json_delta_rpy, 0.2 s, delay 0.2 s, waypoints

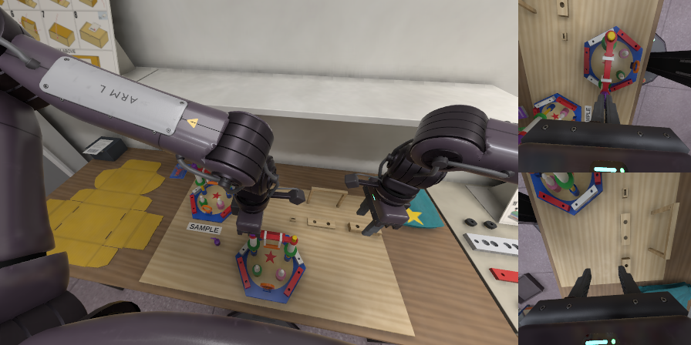R 400 -234 190, -1 0 -100, 100 0 -1, 50. L 330 57 203, 0 1 -100, -100 -1 0, 2. Base. Camera 134 11 620, 68 11 -73, 16 -99 0

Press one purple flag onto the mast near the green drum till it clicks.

{"right": {"position": {"x": 0.1, "y": -0.2, "z": -0.4}}, "left": {"position": {"x": -1.1, "y": 2.3, "z": -17.1}, "rotation": {"roll": 0.0, "pitch": -0.1, "yaw": -0.5}, "grip": 0.00}, "base": {"forward": 0.1, "left": 0.0, "turn_left": 0.0}}
